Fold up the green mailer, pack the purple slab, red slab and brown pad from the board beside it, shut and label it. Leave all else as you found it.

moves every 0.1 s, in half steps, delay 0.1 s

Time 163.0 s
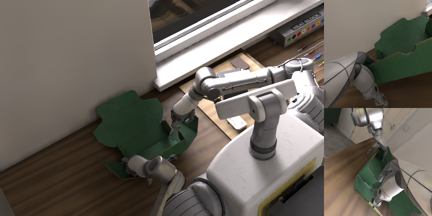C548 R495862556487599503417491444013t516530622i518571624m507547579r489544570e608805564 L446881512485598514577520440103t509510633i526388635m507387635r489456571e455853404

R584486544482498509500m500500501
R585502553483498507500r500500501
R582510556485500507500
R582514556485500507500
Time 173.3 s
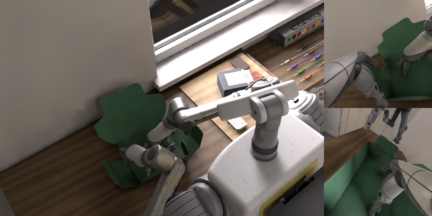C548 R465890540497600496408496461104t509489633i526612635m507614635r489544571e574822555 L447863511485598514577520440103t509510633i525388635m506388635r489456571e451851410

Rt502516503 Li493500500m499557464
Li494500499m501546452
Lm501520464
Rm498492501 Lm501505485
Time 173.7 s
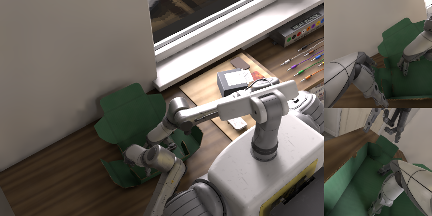C548 R465890540497600496408496461104t509488632i526612635m507614635r489544571e574822555 L447863511485598514577520440073t509510633i518391635m506451594r489456571e451851410

Rt503518504 Lm500502493
Lm500500495
L497500503498508499500t501495501i499500500
Rm499492502 L490496511497522501500t501492501i499504500
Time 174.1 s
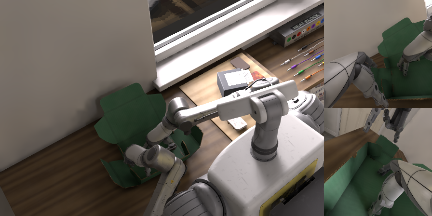C548 R465890540498600496408497461104t509488632i526612635m507614634r489544571e573822555 L447863511485598514577520439070t509510633i517392636m506453582r489457571e450850410

Rt503519504 L481492517497532503500t502489501i500507500
Rt503519505m499491503 L477490517495536502500t502490500i500509500
L479492518496536501500t501491499i500509498
Rt503520505 L479492518496538501500t502491496i500509495e443458486
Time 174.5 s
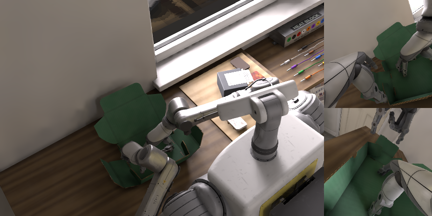C548 R465890540498600496408496461104t509489633i526612635m507614635r489544571e574822555 L443861514487598513561519423053t511496634i516402636m506453581r489457571e441845408

L479492516497538501500t502491493i500509493e441456486
Rm498490502 L479490516497538501500t502490491i500509491e445454489
L479492518496536501500t502490491i500509492
L476492519495536502500t502490495i501510495
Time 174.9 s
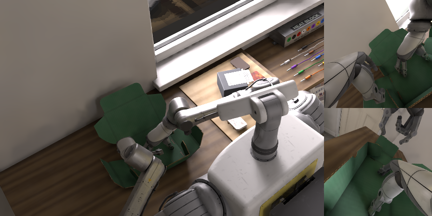C548 R465890540497600496408496461104t509490633i526612635m507614635r489544571e574822555 L440859518489598514537517409033t514484626i516415627m506453581r489457571e429835406

L479492518497538503500t501492498i501509499
Rt503518504 L479492518497538501500i501503500
Rm498490502 L481494519496538501500i500503500
Rt503517504 L481496519496536501500t500497500
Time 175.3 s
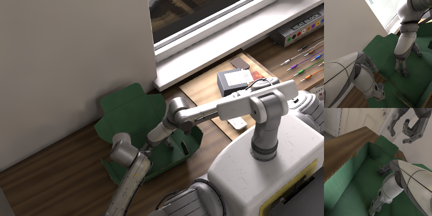C548 R465890540497600496408496461104t509489633i526612635m507614635r489544571e574822555 L435858522491599513511514402020t515475623i517424624m506453581r489457571e420825406

Rm498489502 L483496517496536501500t498505502i500505499m500500499
L483498517496536501500t500499500i500501500
L484502520495538502500t500498499
L486506521496538501500
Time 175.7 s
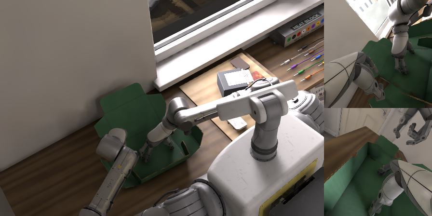C548 R465890540497600496408496461104t509489633i526612635m507613635r489544571e574822555 L432857525493599512485511402019t515476623i517426623m506453580r489457571e412813410

L489508519496536501500m500500501
Rt503519504m499489502 L491510518496536501500
L491514518495536502500
L491516520495536502500
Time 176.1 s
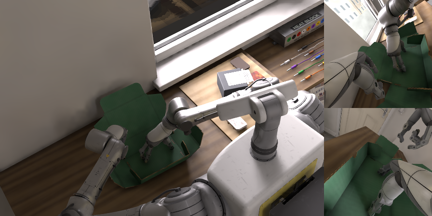C548 R465890540497600496408496461104t509489633i526612635m507613635r489544571e574822555 L430859529494599510459507409017t516473622i517426624m507453580r489456571e408803417

L493518521495538502500
L495518521495538502500
L495518520495536502500
Rt503520504 L495518520496536501500
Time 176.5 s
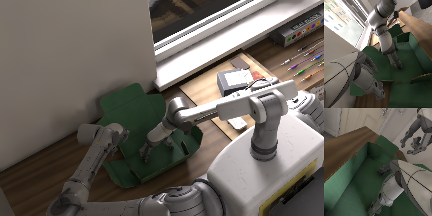C548 R465890540497600496408496461104t509489633i526612635m507613635r489544571e574822555 L428863533495600508436503424017t516473622i517426624m507453580r489456571e408799427

L495520520496536501500
L495518520497536503500
L498514516497530503500e517496555
L499508508497516501500e510494533
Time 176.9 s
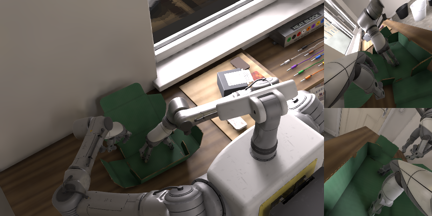C548 R465890540497600496408496461104t509489633i526612635m507613635r489544571e574822555 L427867537496600507418501443017t516473622i517426624m507453580r489456571e411798438

Rt503521504
hold
Rm498488503
Rt503521505 L500510500
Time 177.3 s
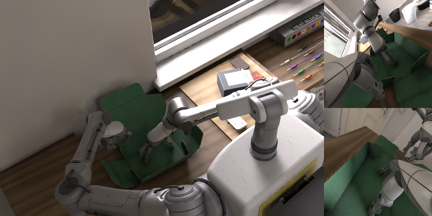C548 R465890540498600496408496461104t509489633i526612635m507613635r489544571e574822555 L427868538496600506416500446017t516473622i517426624m507453580r489457571e412798439

L500528500500502500500
L500542500
L499548502
Rm499488502 L499540502
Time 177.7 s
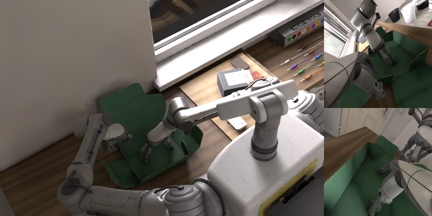C548 R465890540497600496408496461104t509490633i526612635m507613636r489544571e574822555 L428874538496600506415500447017t516473622i517426624m507453580r489456571e414802441

hold
Rt503519504
Rm498488501 L500500500
Rt503518504
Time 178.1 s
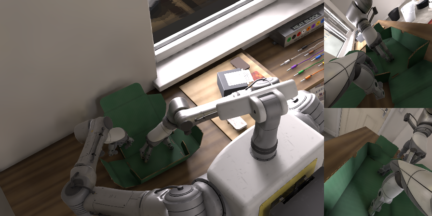C548 R465890540497600496408496461104t509490633i526612635m507613636r489544571e574822555 L427878538496600507415500447017t516473622i517426624m507453580r489457571e415803441

Lt500497500i500503500
Lt501495500i501505500
Li501505500
Lt501495500i501505500
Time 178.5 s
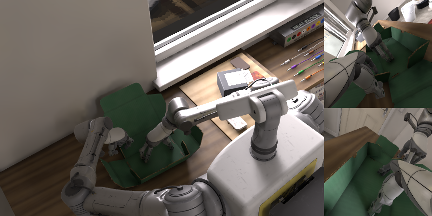C548 R465890540498600496408496461104t509489633i526612635m507613635r489544571e574822555 L427878538496600507415500447012t516470622i518429624m507453580r489456571e415803441

Rm499488502 Lt501495500i500505500
Lt501495500i500505500
Lt501495500i500505500
Lt501495500i501505500
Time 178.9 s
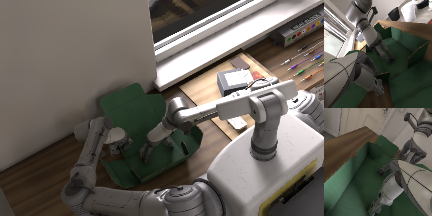C548 R465890540498600496408496461104t509489633i526612635m507613635r489544571e574822555 L427878538496600507415500447004t517464622i518434624m507453580r489456571e415803441

Lt501495500i501506500
Lt501495500i501506499
Lt501495500i501506499
Lt501495500
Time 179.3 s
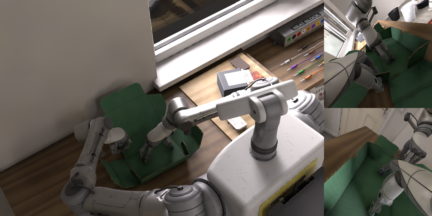C548 R465890540498600496408496461104t509489633i526612635m507613635r489544571e574822555 L427878538496600507415500447000t518458622i520441624m507453580r489457571e415803441

Lt500496498i500505497m500500499
Lt501490495i502510494m500500496r500500497
Lt502486493i503515491
Lt501486494m500500496r500500497
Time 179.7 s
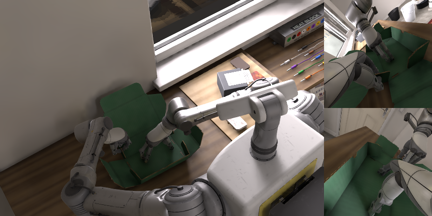C548 R465890540498600496408496461104t509489633i526612635m507613635r489544571e574822555 L427878538496600507415500447000t519456622i520442623m507453577r489456569e415803441

Rm498487503 Lt501486494m500500497r500500497
Lt501486494m500500497r500500497
Lt501486494m500500497r500500497
Lt501486494m500500497r500499497
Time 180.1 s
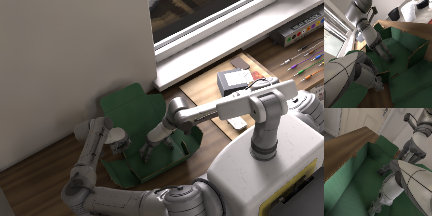C548 R465890540497600496408496461104t509489633i526612635m507613636r489544571e574822555 L428878538496600507415500447000t519456622i519442623m507453573r490456565e415803441

Lt501486494m500500497r500499497
L505500493501500503500t501486494m500500497r500499497
L516502480503500503500t501486494m500500497
Rm499488502 L522506467505500504500t501486494m500499498r500499498
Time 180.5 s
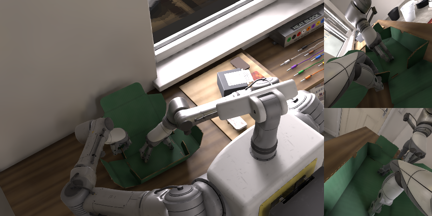C548 R465890540497600496408496461104t509489633i526612635m507613636r489544571e574822555 L429878536495600508415499447000t519456622i519442623m507453569r489455561e414804438

L524514462507500505500t501486493m500499498
L523518466506500502500t501486493m500499499r499498499
Rm499488501 L519520471t501486493e495508473
L515520476t501486494
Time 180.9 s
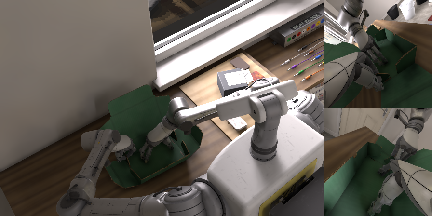C548 R465890540497600496408496461104t509489633i526612635m507613636r489544571e574822555 L433881530492599512415500447000t519456622i519442623m507452568r489453560e412806430

L510518482500502500500t501486494
L508516488t501486494
L507516492t501486494
L505516493t501486494
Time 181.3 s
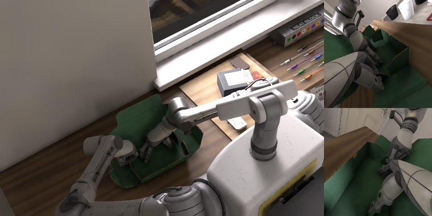C548 R465890540498600496408496461104t509489633i526612635m507613635r489544571e574822555 L434884527492599512415500447000t519456622i519442623m507452568r488453560e412807427

L503516497t501486494
L503516499t501486494
Rm498487502 Lt501486494
R506528500 Lt501485494
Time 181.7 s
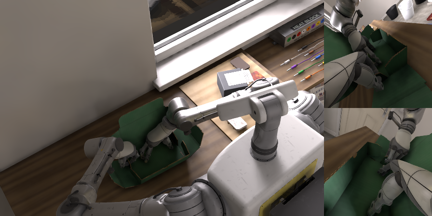C548 R465890540497600496408496461104t509489633i526612635m507613635r489544571e574822555 L435885527492599512415500447000t519457621i520443623m507452568r488453560e412808427

Lt501485494i503513493
Lt501485494
R502488501 Lt501485494
R504460501 Lt501485494
R504432499498504499500t501510502m500498501 Lt501485494
R510414497500506500500t498489498m501509499 Lt502485494
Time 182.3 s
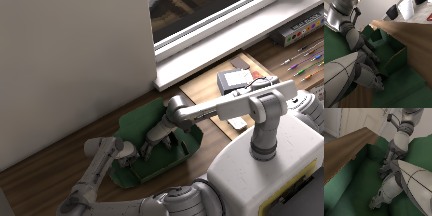C548 R465885540499600496408497461084t511507637i526612635m505601637r489544571e575819558 L435885527493599512415500447000t519457621i520443622m507451568r488453560e412808427

R512416496499514502500t498484496m502511498 Lt502485494
R517442495501526503500t498486496 Lt502485494
R520470497501534503500m501504499 Lt502485494
R521484495502536505500 Lt502485494
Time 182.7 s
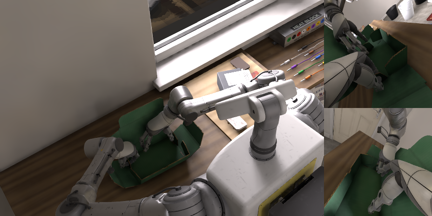C548 R468870539497600497403496474104t509492633i526612635m507612635r489544571e582819559 L435885527492599512415500447000t519457621i520443622m507451568r488453560e412808427

R521490495502536505500 Lt502485494
R522496493503536503500t500499500 Lt502485494
R522498493503536503500 Lt502485494
R522500493503536503500 Lt502485494
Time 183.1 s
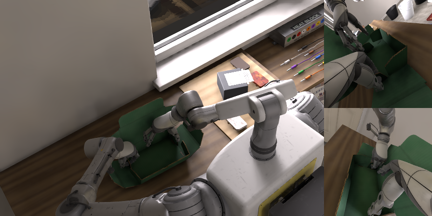C548 R472868539493600500400493500104t509490633i526612635m507613635r489544571e588829551 L435885527492599512415500447000t519457621i520443622m507451568r488453560e412808427

R521500495503536503500 Lt502485494
R521500495503536503500 Lt502485494
R521500495505536504500 Lt502485494
R522500493505536504500 Lt502485494
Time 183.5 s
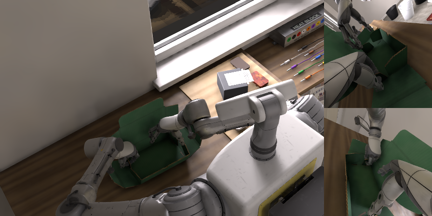C548 R476867538491600503404490527104t509490633i526612635m507613635r489544571e591838542 L435885527492599512415500447000t519457621i520443622m507451568r488453560e412808427

R522500493503536503500 Lt502485494
R522500493503536503500 Lt502485494
R522500493503536503500 Lt502485494
R521500495503536503500e491528459 Lt502485494
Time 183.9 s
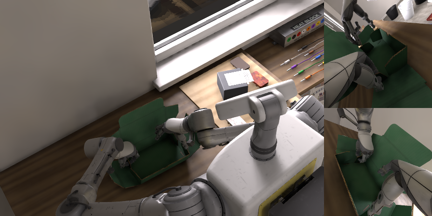C548 R481867537489599508415486551104t509490633i526612635m507613635r489544571e592846532 L435885527492599512415500447000t519457621i520443622m507451568r488453560e412808427

R519502494503536503500e489524460 Lt502485494
R520502492504536501500 Lt502485494
R520502492504536501500 Lt502485494
R519500494503536503500 Lt502485494
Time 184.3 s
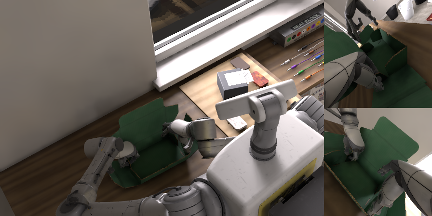C548 R485867536489599513432483571104t509490633i526612635m507613635r489544571e590851523 L435885527492599512415500447000t519457621i520443622m507451568r488453560e412808427

R519502494503536503500 Lt502485494
R519502494504536501500 Lt502485494
R519504494504536501500e479516463 Lt502485494
R519508494503536503500e480514466 Lt502485494
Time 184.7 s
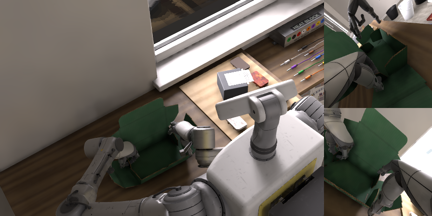C548 R489867535491598517453480586104t509490633i526612635m507613635r489544571e587856513 L435885527492599512415500447000t519457621i520443622m507451568r488453560e412808427

R518520498503534503500 Lt502485494
R511542504502528501500 Lt502485494
R502546513502518501500 Lt502485494
R493528521500508500500 Lt502485494
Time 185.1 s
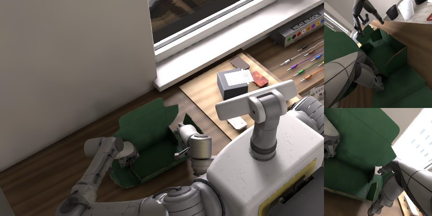C548 R492873536493598521474478594104t509490633i526612635m507613635r489544571e585858507 L435885527492599512415500447000t519457621i520443622m507451568r488453560e412808427

R489510526498502499500 Lt502485494
R486504527496500499500 Lt502485494
R488504521e488492517 Lt502485494
R494502511498500499500 Lt502485494
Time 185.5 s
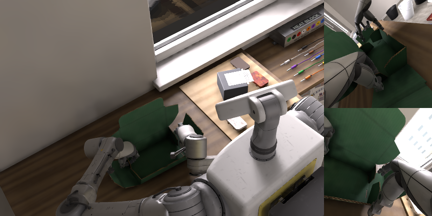C548 R489876541494598519476480595104t509489632i526612635m507613635r489544571e583857509 L435885527492599512415500447000t519457621i520443622m507451568r488453560e412808427

Lt502485494
Rt500502501 Lt502485494
Lt502485494
Lt502485494
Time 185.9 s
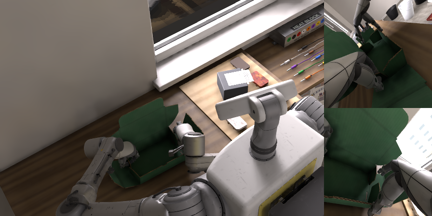C548 R489876542494598519476480595104t509489633i526612635m507613635r489544571e582857510 L435885527492599512415500447000t519457621i520443622m507451568r488453560e412808427

Lt502485494
R501502503t500502500 Lt502485494
Lt502485494
Lt502485494
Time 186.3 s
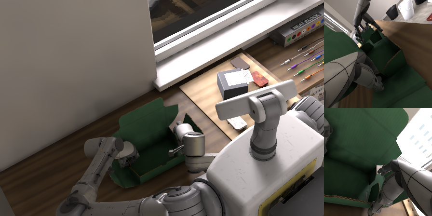C548 R489876542494598519476480595104t509490633i526612635m507613635r489544571e583857510 L435885527492599512415500447000t519457621i520443622m507451568r488453560e412808427

Rt500501500 Lt502485494
Lt502485494
R500498500t500501500 Lt502485494
R494494504502500501500 Lt502485494
R487492508503498499500t500503500 Lt502485494
R487496508 Lt502485494
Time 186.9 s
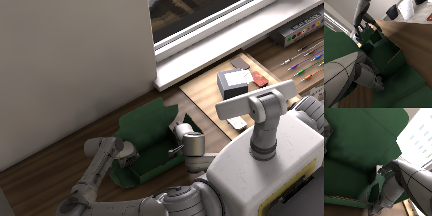C548 R488876543494598520476479595104t509490632i526612635m507613635r489544571e581856510 L435885527492599512415500447000t519457621i520443622m507451568r488453560e412808427

R493502508 Lt502485494
R498506506t500502501 Lt502485494
R499508504 Lt502485494
R500510500 Lt502485494
